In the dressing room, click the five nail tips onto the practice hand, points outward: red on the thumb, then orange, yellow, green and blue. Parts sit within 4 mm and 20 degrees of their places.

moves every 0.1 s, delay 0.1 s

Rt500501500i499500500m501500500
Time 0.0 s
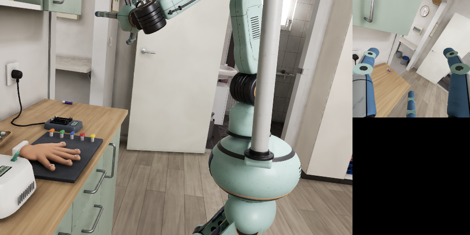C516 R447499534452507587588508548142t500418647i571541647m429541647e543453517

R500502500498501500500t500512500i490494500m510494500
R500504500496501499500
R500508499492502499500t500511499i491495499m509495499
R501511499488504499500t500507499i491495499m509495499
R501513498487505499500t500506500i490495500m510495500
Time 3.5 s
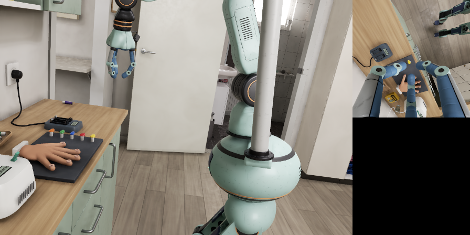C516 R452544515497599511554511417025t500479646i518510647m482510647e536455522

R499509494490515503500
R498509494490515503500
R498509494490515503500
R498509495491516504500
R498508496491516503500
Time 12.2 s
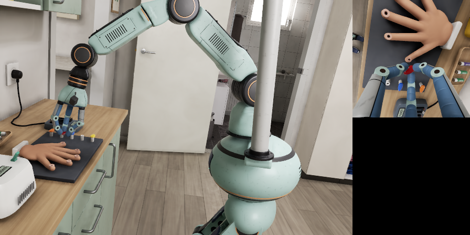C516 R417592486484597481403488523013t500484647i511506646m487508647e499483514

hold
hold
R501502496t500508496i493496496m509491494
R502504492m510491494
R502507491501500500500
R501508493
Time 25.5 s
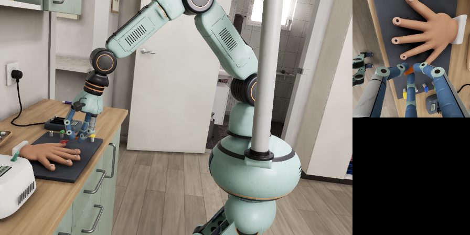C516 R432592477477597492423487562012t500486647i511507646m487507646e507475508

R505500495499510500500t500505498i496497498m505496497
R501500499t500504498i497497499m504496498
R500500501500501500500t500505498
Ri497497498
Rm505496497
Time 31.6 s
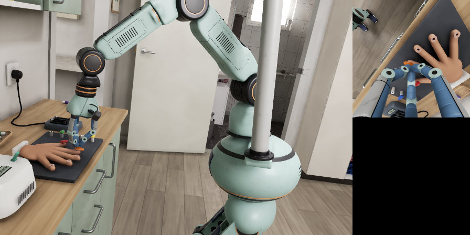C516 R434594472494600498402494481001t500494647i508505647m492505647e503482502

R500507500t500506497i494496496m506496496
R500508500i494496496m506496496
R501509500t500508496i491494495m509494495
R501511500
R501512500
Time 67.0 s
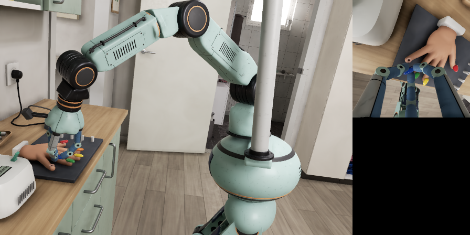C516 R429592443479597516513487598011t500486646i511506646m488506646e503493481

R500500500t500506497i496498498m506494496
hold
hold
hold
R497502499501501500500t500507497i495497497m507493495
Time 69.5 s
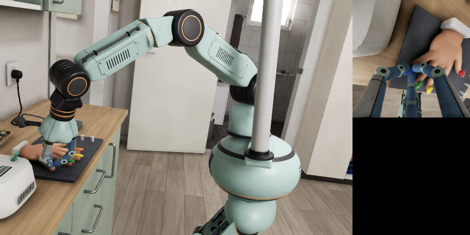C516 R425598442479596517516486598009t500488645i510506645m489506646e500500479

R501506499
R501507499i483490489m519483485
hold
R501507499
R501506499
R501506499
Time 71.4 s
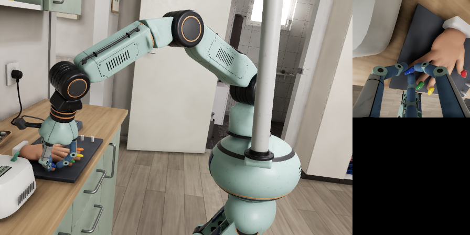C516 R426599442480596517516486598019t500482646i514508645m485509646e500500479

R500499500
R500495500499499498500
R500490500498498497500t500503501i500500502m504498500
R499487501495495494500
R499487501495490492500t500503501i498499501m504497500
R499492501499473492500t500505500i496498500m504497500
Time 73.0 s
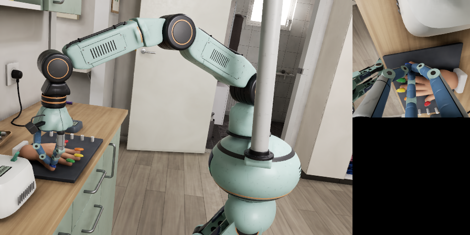C516 R426595442500600500424500565000t500493648i507504648m494504648e495503484

R500511500t500512494i487492492m515491491
R500513499t500519489i479488484m522486483
R500514499t500521487i476486481m525484480
R499514499t500520488i477487482
R499514499
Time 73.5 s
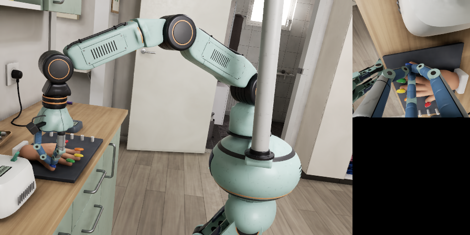C516 R426596442500600500424500565000t500495646i506504646m495504647e495503484

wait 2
R499508499t500516491i481489487m520487485
R499501499t500513493i484491490m518488488
R499494499t500512494i487492491m515490490
R500486499t500511494i488493492m514491491
R503479501500500501500t500499498i498499496m503497496
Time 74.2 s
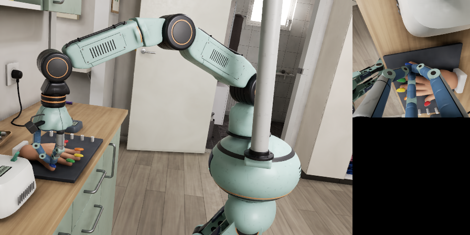C516 R426593442500600500424500565000t500495647i506504647m495504647e496502485

R505475503499500503500t500477501i517510500m482509500
R510473505497500506500t500465500i530517500m468517499
R515473507496500509500t500465500i530518501m468518500
R519473509495500511500i521512500
R521474511494500512500
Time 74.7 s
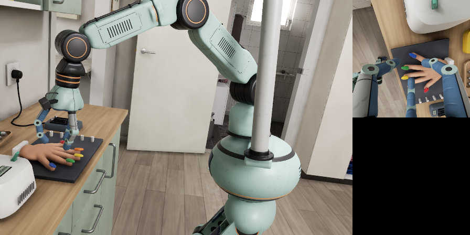C516 R431579445487599494424495565067t500458647i535521647m465521647e507482492

R522475511493500512500
R522477511494500512500
R521480510495500511500
R519483509495500510500
R515487507495500508500
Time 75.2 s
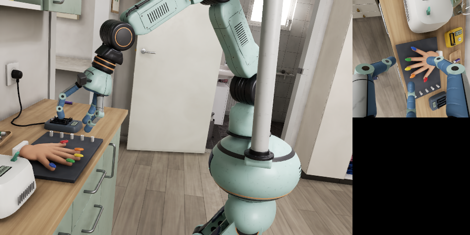C516 R442567451466592482427486567074t500455647i539523647m461523646e524463504

R511490506496500507500
R508494504498500505500
R505496502
hold
R500500500500500500500
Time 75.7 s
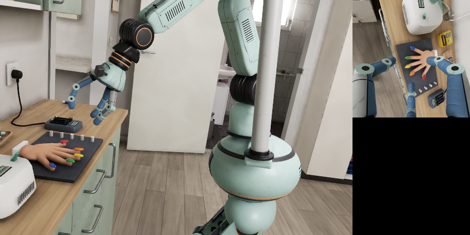C516 R445563452459589478428484567074t500455647i539523647m461523646e530459508

hold
hold
hold
hold
hold
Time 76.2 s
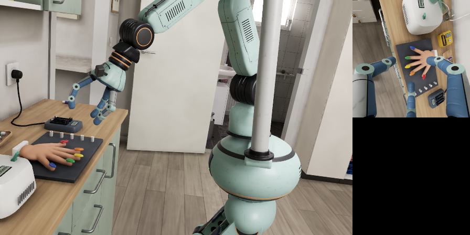C516 R445563452459589478428484567074t500455647i539523647m461523646e530459508

hold
hold
hold
hold
hold
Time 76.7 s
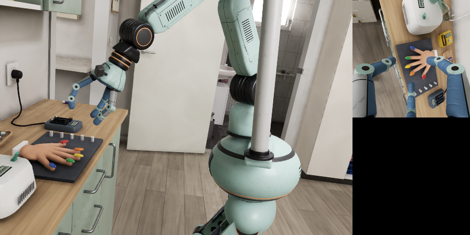C516 R445563452459589478428484567074t500455647i539523647m461523646e530459508

done
